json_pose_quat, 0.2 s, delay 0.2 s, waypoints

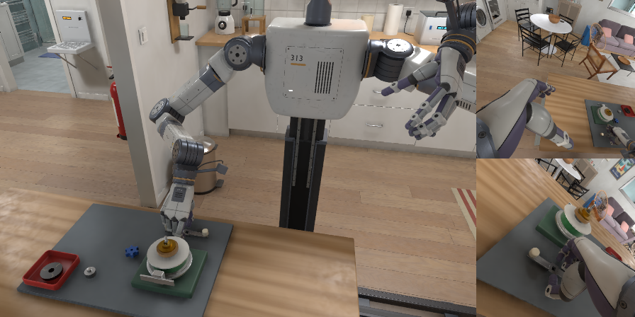R 498 -290 17, 3 0 -100, 100 1 3, 17, tips 17 24 106, 17 70 108, 6 43 74, -10 41 66, -21 39 60. L 478 176 425, 10 -73 -67, -94 -30 18, 96, tips 15 12 123, 21 -106 124, 4 -106 125, -13 -107 122, -28 -104 102. Base. Camera 1140 15 702, -82 -20 -54, -22 97 -1
{"right": {"position": [0.498, -0.290, 0.017], "rotation": [0.012, 0.705, 0.709, 0.011], "gripper": 0.017, "thumb": [0.017, 0.024, 0.106], "index": [0.017, 0.070, 0.108], "middle": [0.006, 0.043, 0.074], "ring": [-0.010, 0.041, 0.066], "little": [-0.021, 0.039, 0.060]}, "left": {"position": [0.478, 0.176, 0.425], "rotation": [0.300, 0.758, -0.511, 0.270], "gripper": 0.096, "thumb": [0.015, 0.012, 0.123], "index": [0.021, -0.106, 0.124], "middle": [0.004, -0.106, 0.125], "ring": [-0.013, -0.107, 0.122], "little": [-0.028, -0.104, 0.102]}, "base": [0.000, 0.000, 0.000]}

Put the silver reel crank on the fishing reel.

{"right": {"position": [0.498, -0.289, 0.009], "rotation": [0.014, 0.708, 0.706, 0.012], "gripper": 0.016, "thumb": [0.017, 0.026, 0.106], "index": [0.017, 0.067, 0.108], "ring": [-0.010, 0.041, 0.065], "little": [-0.021, 0.039, 0.059]}, "left": {"position": [0.478, 0.176, 0.424]}, "base": [0.000, 0.000, -0.001]}
